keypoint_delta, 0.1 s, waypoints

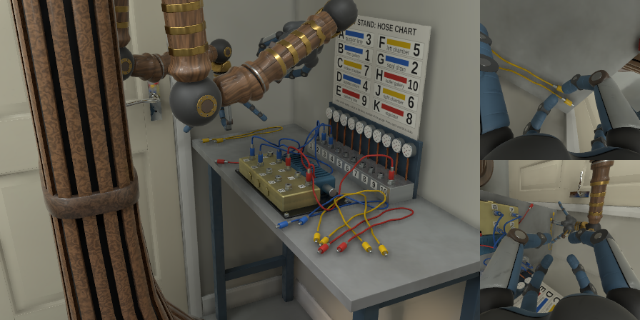R 91 289 1405, -50 56 66, 32 -59 74, 52, tips 0 -36 179, 36 0 179, 0 36 179, -36 0 179. L -66 581 1737, 4 100 4, 24 3 -97, 18, tips 0 18 163, 146 0 158, 0 -19 163, -145 0 159. Camera 1485, -1 38 93, 100 3 0

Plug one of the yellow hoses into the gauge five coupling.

R500499500502499503499505497t500500500i500500500m500500500 L468506502491502509482500496t500499499i500500500m500500499r497500496
